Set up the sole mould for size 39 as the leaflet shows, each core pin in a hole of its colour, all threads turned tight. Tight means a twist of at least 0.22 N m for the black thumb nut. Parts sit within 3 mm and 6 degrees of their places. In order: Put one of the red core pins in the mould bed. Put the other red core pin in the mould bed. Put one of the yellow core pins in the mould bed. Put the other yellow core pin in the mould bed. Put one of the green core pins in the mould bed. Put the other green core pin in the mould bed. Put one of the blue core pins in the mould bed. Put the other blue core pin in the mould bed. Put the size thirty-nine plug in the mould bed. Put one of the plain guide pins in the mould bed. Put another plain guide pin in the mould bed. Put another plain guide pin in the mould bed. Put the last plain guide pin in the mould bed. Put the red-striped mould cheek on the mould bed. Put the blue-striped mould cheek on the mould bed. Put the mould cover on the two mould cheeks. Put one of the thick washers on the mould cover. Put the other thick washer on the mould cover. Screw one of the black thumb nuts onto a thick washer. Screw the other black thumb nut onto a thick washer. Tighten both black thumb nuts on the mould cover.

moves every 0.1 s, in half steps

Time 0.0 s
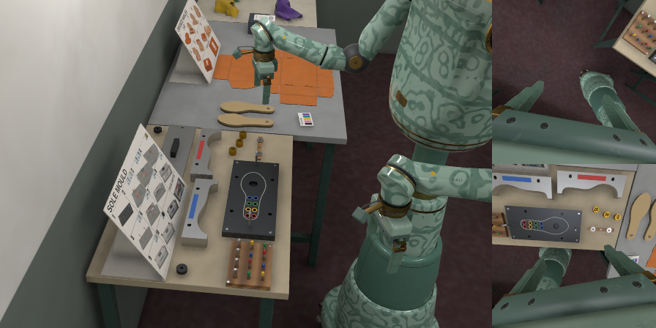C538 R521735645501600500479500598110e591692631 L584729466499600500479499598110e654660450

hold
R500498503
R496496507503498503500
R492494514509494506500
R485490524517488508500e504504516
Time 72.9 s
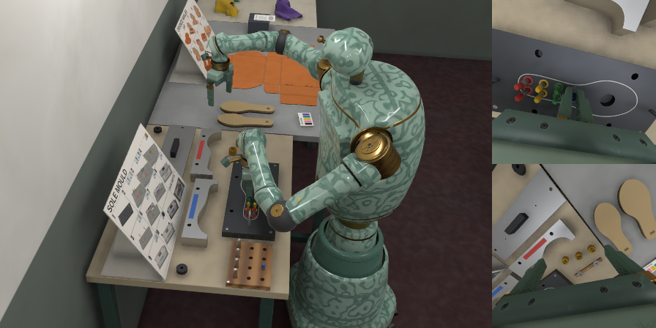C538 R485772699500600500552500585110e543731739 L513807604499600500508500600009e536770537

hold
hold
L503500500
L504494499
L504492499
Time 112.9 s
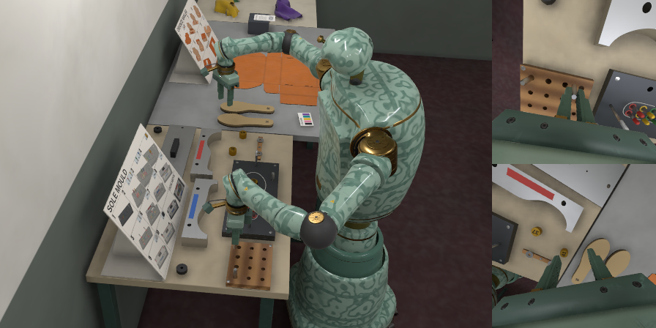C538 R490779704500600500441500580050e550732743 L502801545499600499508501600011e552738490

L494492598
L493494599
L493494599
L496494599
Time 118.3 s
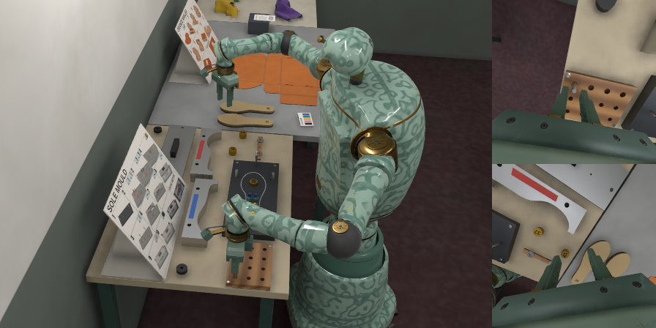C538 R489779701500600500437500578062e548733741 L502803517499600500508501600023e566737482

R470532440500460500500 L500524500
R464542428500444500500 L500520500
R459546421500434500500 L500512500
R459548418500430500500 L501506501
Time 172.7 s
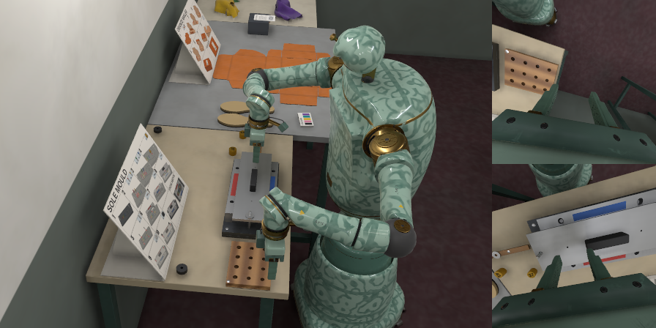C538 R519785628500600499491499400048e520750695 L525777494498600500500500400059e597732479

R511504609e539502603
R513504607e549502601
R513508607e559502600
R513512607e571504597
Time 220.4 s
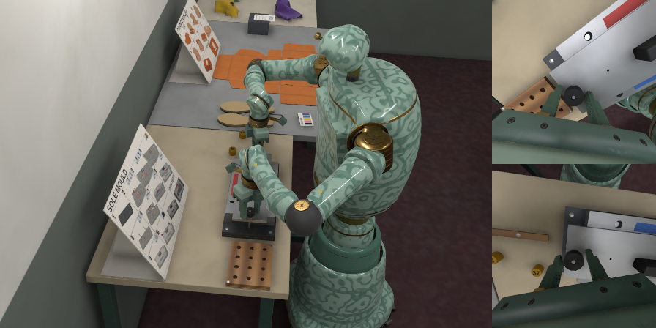C538 R520798647500600499537499407043e521753719 L513797567498600501572501569044e544737501

R500500500500390500500e513528496 L500498500501388499500
R500500500500390500500 L501498501501388499500
R501500501500388500500 L501500501500388500500
R501500501500396500482 L500500500500398500482
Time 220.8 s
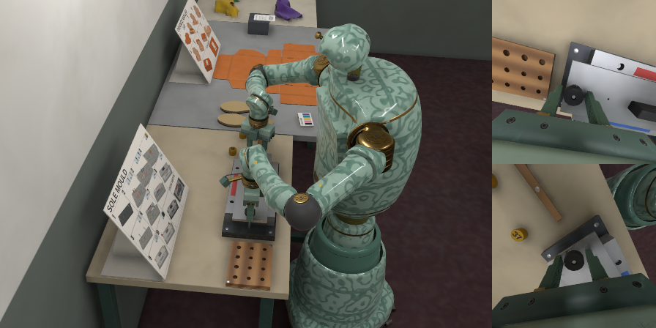C538 R520798647501600500594499466043e523758718 L513797567498600500495500600044e543732501

R501498499499436501500 L500498500500436500500
R501498499500478500500
L501498501
R501498499500508500500e501506499 L501498501500508500500
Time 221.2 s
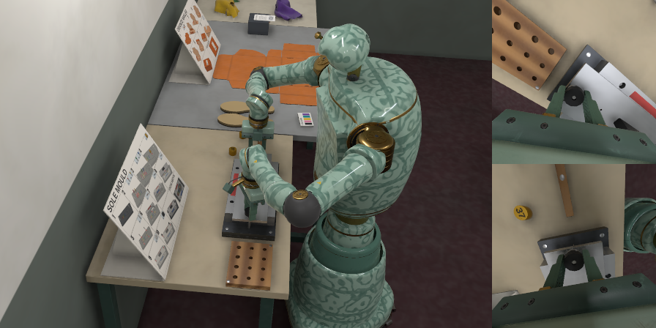C538 R520798647501600500600499495032e524759718 L513797567498600500467499594033e543731501

R501498499499548501492e499496501 L501498501500548500490
R501498499499592501500 L501498501500590500500
R500500500500610500500 L501498501500610500500e506526497
R500500500500612500500 L501498501500612500500
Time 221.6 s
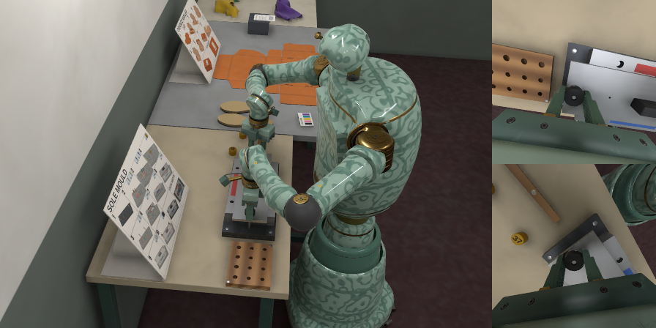C538 R520798647501600499581499442032e523756719 L513797567498600501523500597033e544734501

R500500500500612500500 L501498501500612500500
R500500500500612500500e492480503 L501498501500614500500
R500500500500612500500 L501498501500614500500
R500500500500612500500 L501498501500614500500
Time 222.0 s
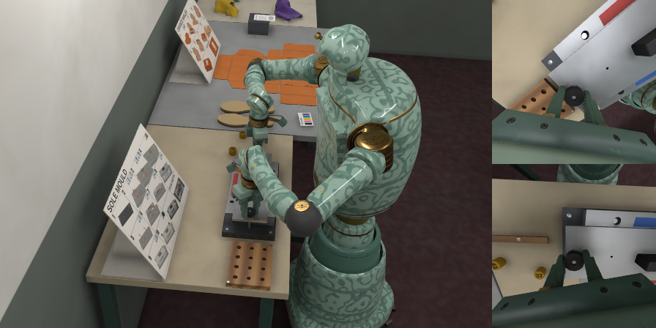C538 R520798647500600499508499400032e521751719 L513797567499600501588500547033e545739501

R500500500500610500500 L501498501500614500500
R500500500500610500500e496484501 L501498501500614500500
R500500500500612500500 L501498501501614501500
R500500500499612501500 L501498501500614503500
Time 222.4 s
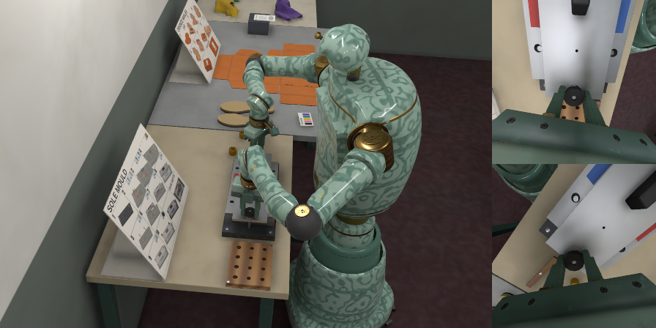C538 R520798647500600500430500428032e519746719 L513797567500600501593500464033e545742501

R500500500499612501500 L501498501500614503500e504526504
R501500501499612501500 L504498501501612501500
R501500501499610501500 L503498500501612501500
R501500501500610500500 L503498500501612501500
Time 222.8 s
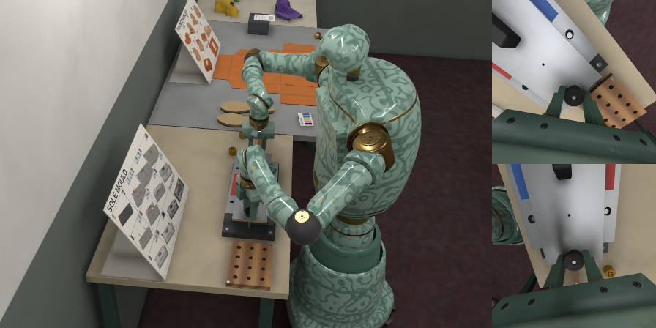C538 R520798647500600500400500506032e518741720 L513797567500600500534500406033e546747502

R501500501500612500500e497488500 L503498500501614501500
R501500501500612500500 L503498500501614501500
R501500501500612500500 L503498500501614501500e509530506
R501500501500612500500 L503498500500614500500
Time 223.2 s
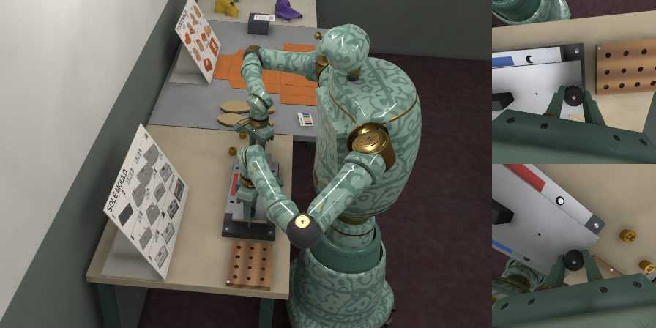C538 R520798647500600500439500579032e517738719 L513797567500600500451500413033e547752503

R501500501500612500500 L503498500500614500500
R501500501500602500500 L503498500500604500500
R501500501500562500500 L503498500500564500500
R501500501500522500500 L503498500500522500500
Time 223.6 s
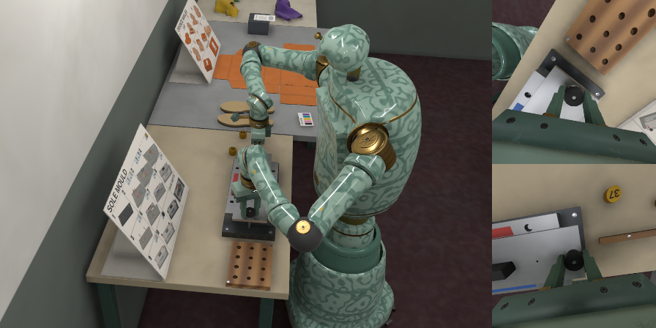C538 R520799647500600500504500600032e516734719 L513797567499600500406499465033e548757505

hold
hold
R501500501500500500511 L503498500500500500510
hold
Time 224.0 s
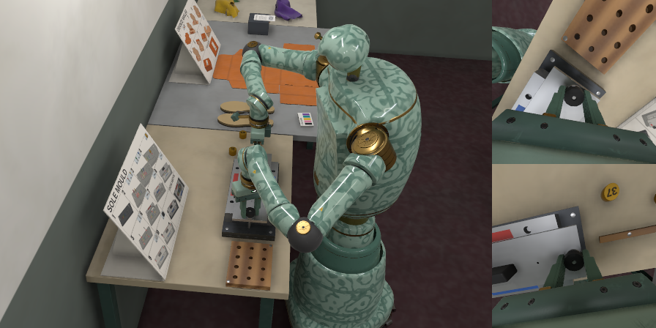C538 R520799647500600500506500600037e516734719 L513797567499600500406499467041e548757505

hold
hold
R501498499500492500500 L501500499500492500500
R501498499500452500500 L501500499500454500500
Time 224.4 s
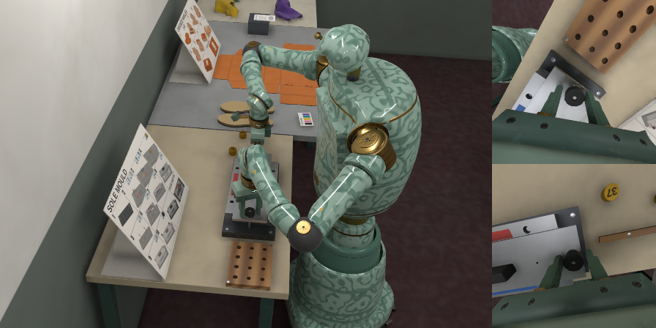C538 R520799647500600500504500600043e516734719 L513797567499600500407499464043e548756505

R500498500500410500500e506522503 L500500500500410500500e497486494
R500500500500392500500 L500498500500392500500
R500500500500388500500 L501498501500390500500
R500498500500388500500 L501500501500390500500
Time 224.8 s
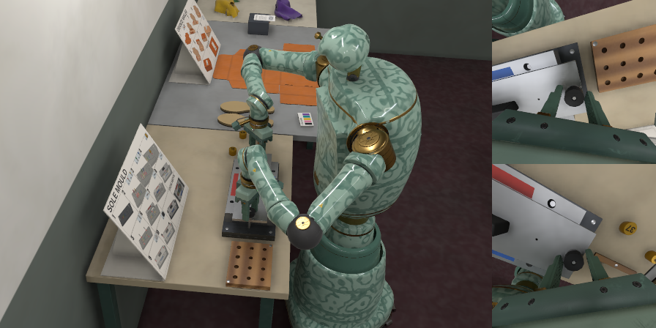C538 R520798647500600500433500575043e517738719 L513797567500600500457500410043e547752503

R503500500500390500500 L500500500500388500500
R503500500500390503500 L501498499500388500500
R500500500501388501500 L503498500500390500500e499486496
R500498500500388500500 L501498501501390499500
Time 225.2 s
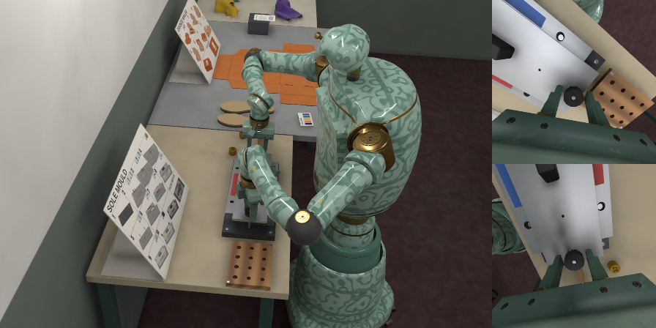C538 R520799647499600500400499498043e518742719 L513797567500600500540500408043e546747502

R501500499500390500500e507526501 L500500500501390499500
R501500501501388501500 L500498500500388500500
R500500500501388501500 L501498501500388500500
R500498500500388500500 L501498501500388500500
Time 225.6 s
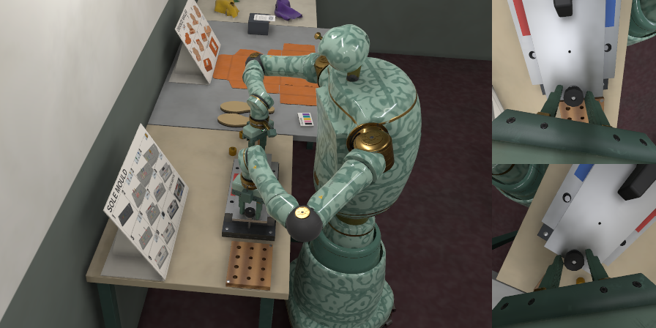C538 R520799647499600500436499423043e519747720 L513797567499600502595501470043e545743501

R501498499500390500500 L500500500501390499500
R500500500500388500500e510526498 L500500500501388499500
R503500500500388500500 L500498500500388500500
R503500500500390500500 L500498500500390500500
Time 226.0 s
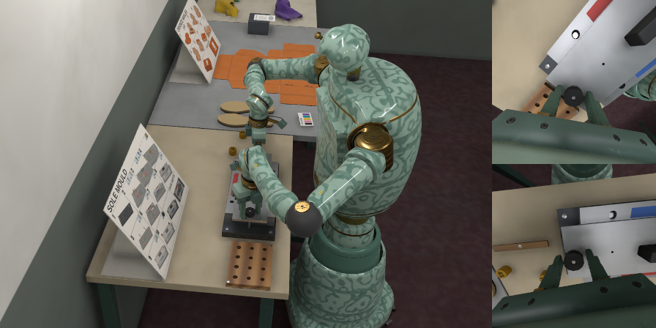C538 R520798647500600499516499401043e521752719 L513797567498600502585501552043e545738501

R500500500501388501500 L500498500501390499500
R500500500501390501500e508530494 L501500499501390499500
R501498501500388500500 L501500499501388499500
R501498501500388500500 L501498501501388499500
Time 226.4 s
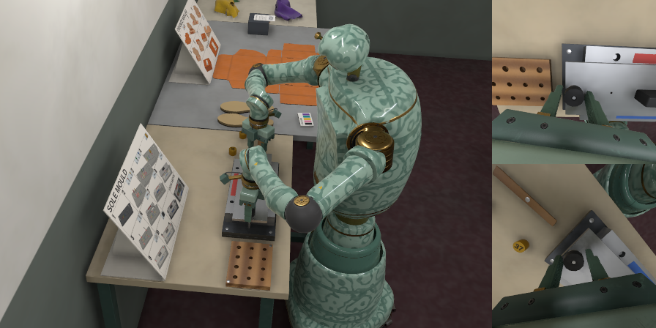C538 R520799647501600500585499447043e523757718 L513797567498600501517499599043e544734500

R500500500500396500482 L501498501499396499482
R501500499500438500500 L500500500499436499500
R500500500500480500500 L500498500
hold
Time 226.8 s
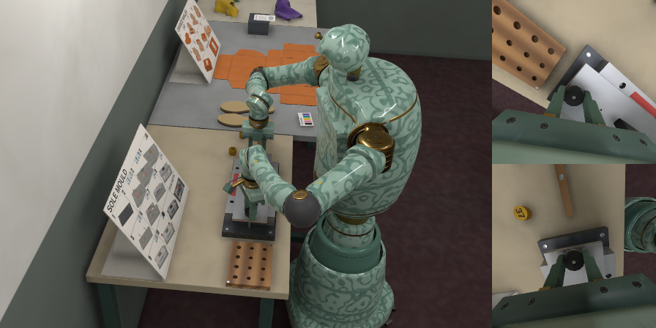C538 R520798647501600500600499495033e524760718 L513797567498600500467499594033e543731501

R500500500500508500500 L501500501501508501500
R500500500500548500500 L501500501501548501500e506518497
R500500500500590500490 L501500501500590500500
R500500500499610501500e493480507 L501500501500610500500
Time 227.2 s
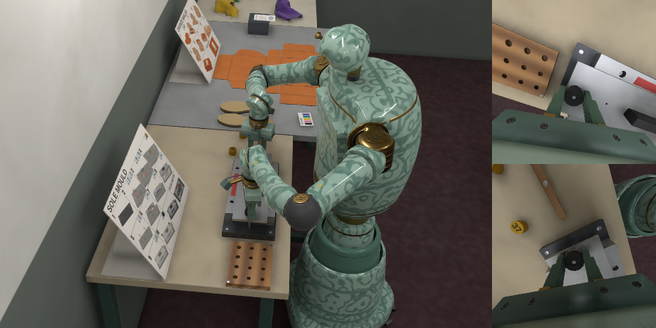C538 R520799647501600500592499460033e523757718 L513797567498600501501500600033e544733501

R500500500499612501500 L501500501500612500500
R500500500500610500500 L501500501500612500500
R500500500500610500500 L501500501500614500500
R500500500500612500500e496482504 L501500501500614500500
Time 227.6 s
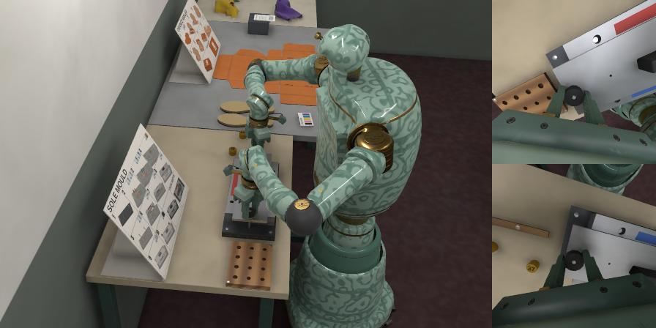C538 R520799647500600499530499404033e521752719 L513797567499600501577500564033e545737500

R500500500500612500500 L501500501500612500500
R500500500499612501500 L501500501500612500500
R500500500499610501500 L501500501500614503500
R500500500499612501500 L503500503500614503500e503526503
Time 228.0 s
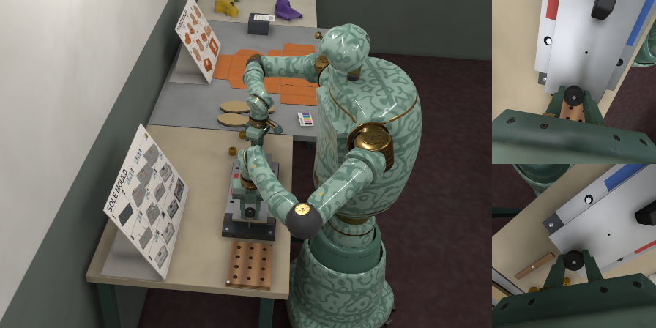C538 R520799647500600500447500415033e520747720 L513797567500600501599500484033e545741501

R500500500499612501500 L503500503501614501500
R500500500499612501500e497488503 L503500503501614501500
R500500500499612501500 L504500501501612501500
R500500500499610501500 L504500501501612501500
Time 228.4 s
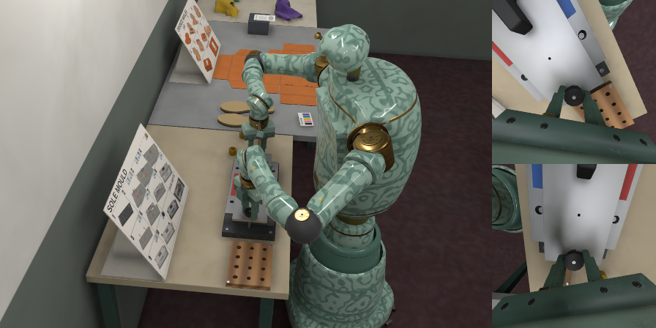C538 R520799647500600500401500484033e518743719 L513797567500600501553500415033e546746502

R500500500499612501500 L504500501501614501500
R501500501499612501500 L503500500501614501500e507530507
R501500501499612501500 L503500500501614501500
R501500501500612500500 L503500500501614501500
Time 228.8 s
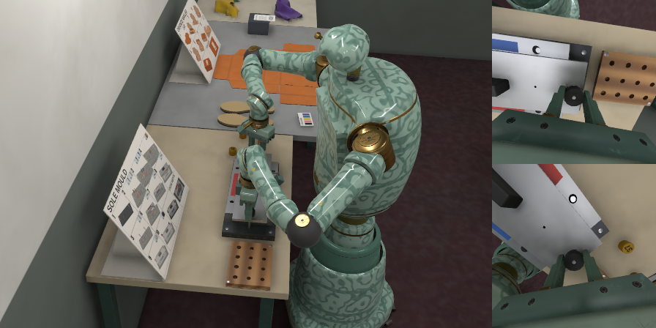C538 R520799647500600500423500564033e517739719 L513797567500600500471500404033e547751503

R501500501500612500500e497488500 L503500500500614500500
R501500501500610500500 L503500500500612500500
R501500501500604500500 L503500500500606500500
R501500501500564500500 L503500500500566500500
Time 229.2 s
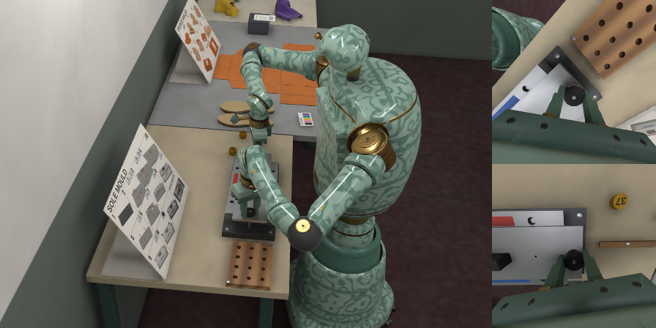C538 R520799647500600500496500600033e516735719 L513798567499600500409499458033e548756504

R501500501500522500500
L501500499500504500500
hold
hold
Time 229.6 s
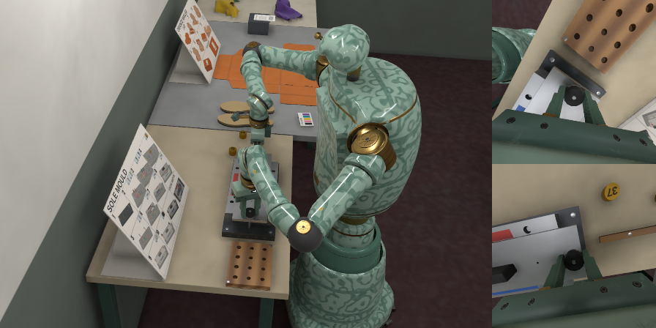C538 R520799647500600500506500600033e516735719 L513798567499600500406499467033e548756505

R501500501500528500500 L501500499500528500500e506514503
R501500501500552500500 L501500499500552500500
R501500501500538500500 L501500499500538500500
hold
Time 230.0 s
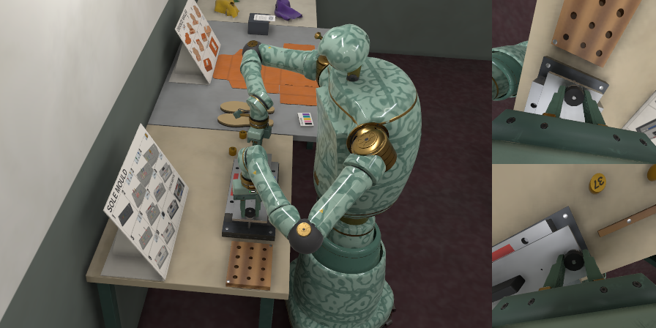C538 R520799647500600500531500595033e516733719 L513798567499600500400499492033e548759506

hold
R501500501500500500510 L501500499500500500510
hold
hold
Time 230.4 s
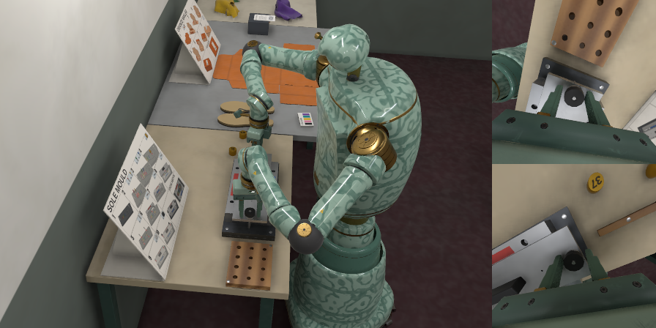C538 R520799647500600500532500595043e516733719 L513798567499600500400499492043e549759505

hold
R500498500500492500500 L501498501500494500500
R500498500500456500500 L501498501500456500500
R501500499500418500500 L501500499500418500500
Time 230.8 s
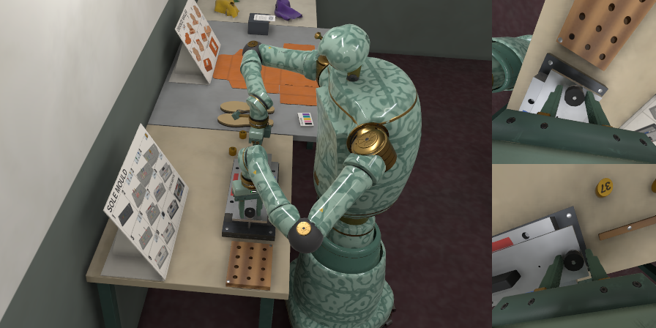C538 R520799647500600500509500600043e516734719 L513798567499600500405499470043e548758505

R503500500500400500500e504522501 L501500499500402500500
R500500500500396500500 L500498500501398501500
R500500500500398500500 L500498500501396501500e497482494
R500500500500398500500 L503498500500396500500
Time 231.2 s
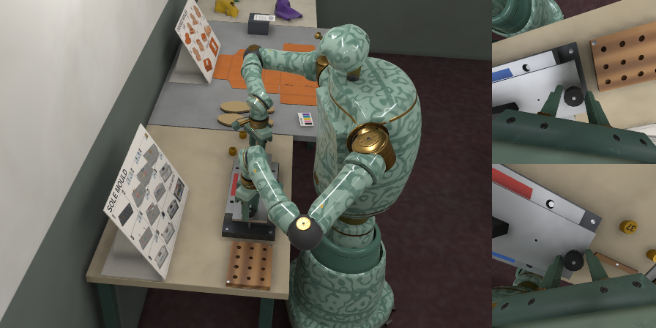C538 R520799647500600500436500577043e517738719 L513798567499600500454500411043e547753503

R500498500501398501500 L503500500500398500500
R503500500501398501500 L500500500500398500500
R503500500500398500500 L500498500500398500500
R500500500500398500500e507522501 L501498501500398500500
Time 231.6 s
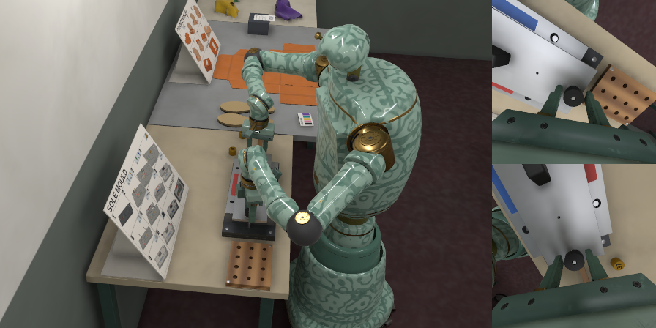C538 R520799647500600500400500509043e518741719 L513798567499600500530500405043e546748502

R500498500500398500500 L501498501501398499500
R501498499500404500483 L500500500501406499482
R500500500500442500500 L500500500500442500500
R500500500500480500500 L500498500500480500500
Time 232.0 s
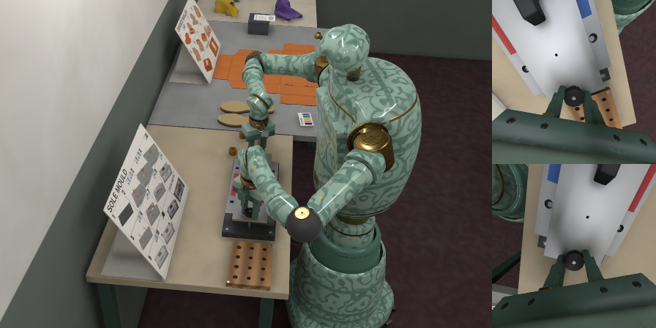C538 R520799647500600499411500455033e519744720 L513798567500600501576501435033e545744501

hold
R501500501501508501500 L503498500500508500500e503508500
R501500501500548500500 L503498500500548500500e503516503
R501500501500588500490 L503498500500590500490
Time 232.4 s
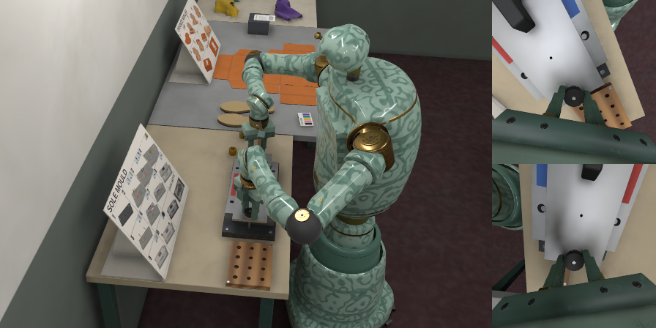C538 R520799647500600500402500478033e518744720 L513798567500600501558501418033e546746502

R501500501500606500500 L501498499499606501500
R501500501500610500500e497486500 L501498499499610501500
R501500501500610500500 L501498499499610501500
R501500501500610500500 L501498499499610501500
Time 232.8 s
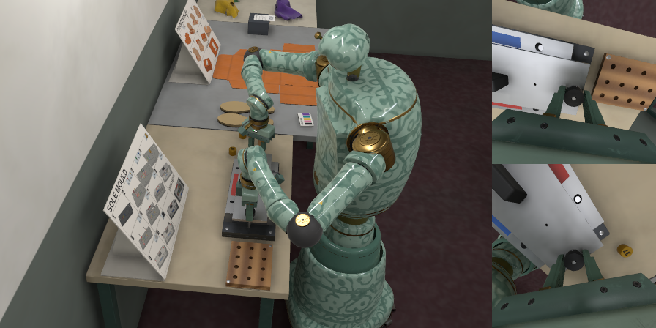C538 R520799647500600500418500558033e517740719 L513798567500600500479500402033e547750503

R501500501500610500500 L501498499499610501500e506526506
R501500501500610500500 L501498499499612501500
R501500501500612500500 L501498499500612500500
R500500500500604500500 L500498500500604500500
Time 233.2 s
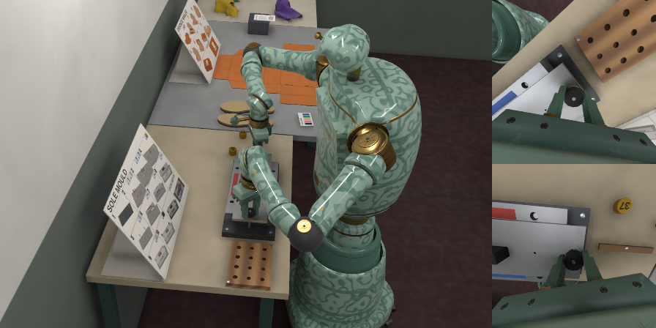C538 R520799647501600500487500599031e516736719 L513798567499600500414499449031e548755504

R500498500500564503500 L501498501499566501500
R500498500501524501500
hold
R500498500500504500504 L501498501500506500504
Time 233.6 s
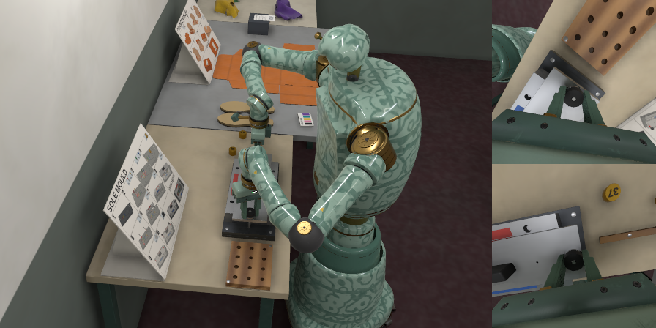C538 R520799647500600500504500600031e516734719 L513798567499600500406499465031e548756504

hold
hold
R500498500500532500500e500502500 L501498501500532500500
R500498500500556500500 L501498501500556500500
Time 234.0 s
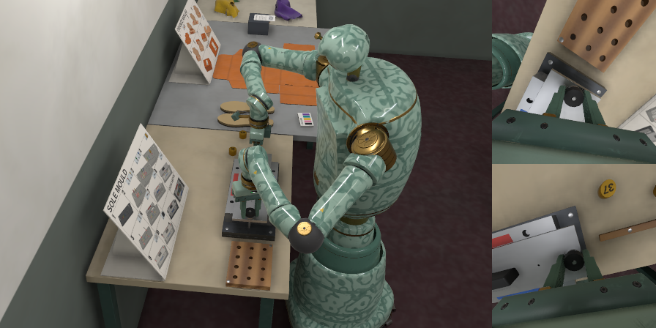C538 R520799647501600500519500598033e516734719 L513798567499600500402499480033e548757504

R501498501500542500490 L501500501500542500490e503516508
R501500501500518500490 L501500501500516500490
R501500501500506500490 L503500500500506500490
hold
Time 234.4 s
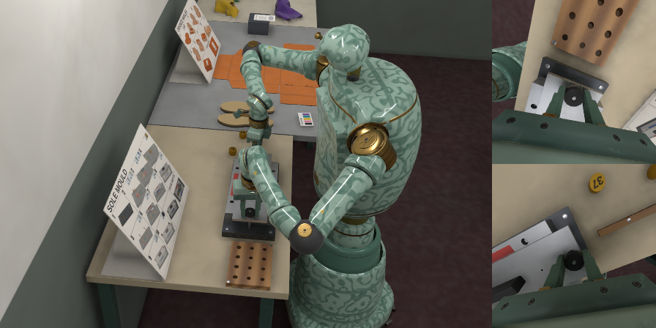C538 R520799647501600500530500595033e516734719 L513798567499600500400499492033e549759505

hold
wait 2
R501500501500502500513 L503500500499502499513
hold
L500498500
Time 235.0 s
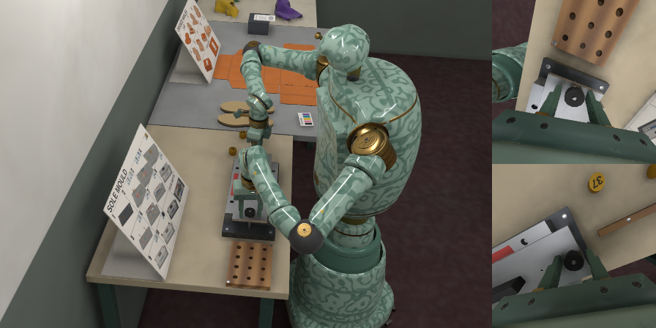C538 R520799647501600500531500595046e516734719 L513798567499600500400499492046e549759505

hold
hold
hold
R500486500 L500486500
R500464500 L500464500
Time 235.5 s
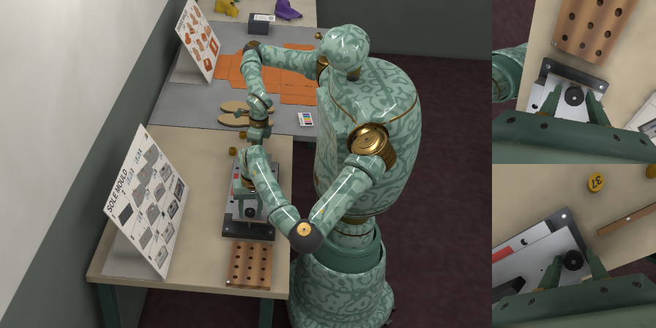C538 R520798647501600500531500595046e516733719 L513796567499600500400499493046e548758505

R499446510500500500514 L497446489500496500514
R498436528 L491434472500486500500
R495428545 L485426458501478501500
R491422558 L481426448503470500500
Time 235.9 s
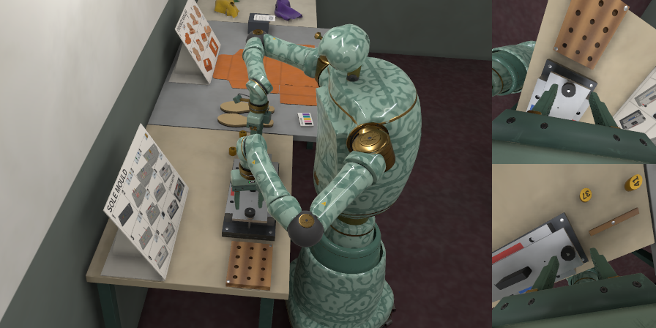C538 R519784653500600500531500595060e520723725 L511783561498600500401498483060e547746500

R491428558 L481430448501468499500
R492442548 L484440456500474500500
R493462535 L488460466500482500500
R496486524 L491486477500490500500
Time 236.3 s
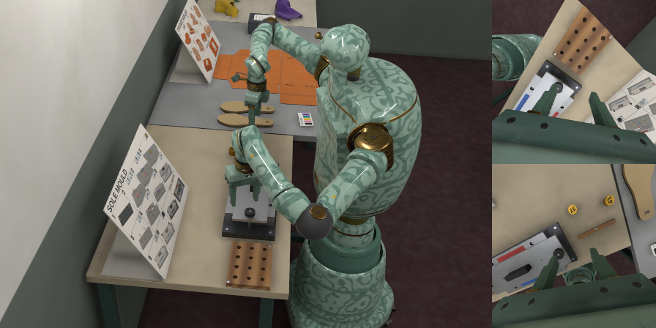C538 R517771664501600499531500595060e530717735 L507770551499600501407499464060e551736495

R499500513 L496500487
R499502504
hold
hold
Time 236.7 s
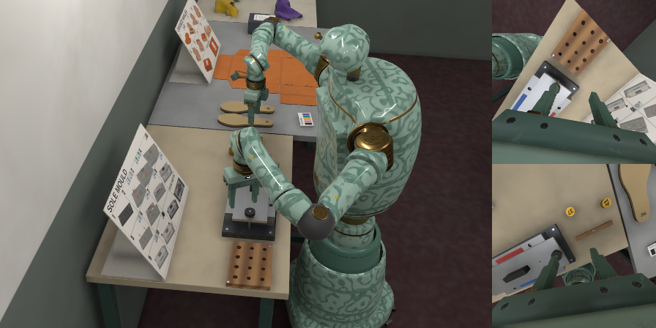C538 R516771665501600500531500595060e531717736 L507770550499600501407499463060e551736495

hold
L500500500
hold
hold
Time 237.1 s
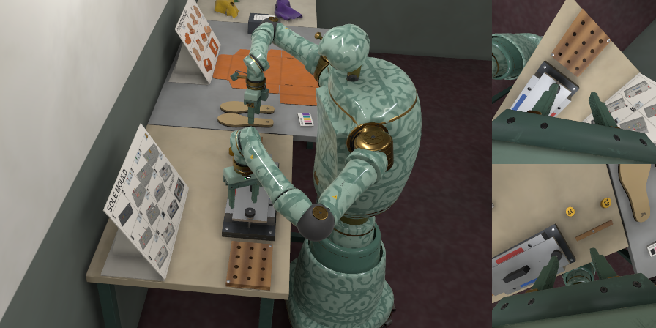C538 R516771665501600500531500595060e531717736 L507770550499600501407499463060e551736495

hold
hold
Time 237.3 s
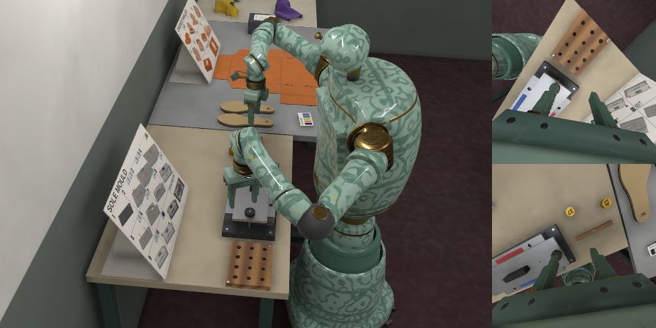C538 R516771665501600500531500595060e531717736 L507770550499600501407499463060e551736495

hold
hold
hold
hold
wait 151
done
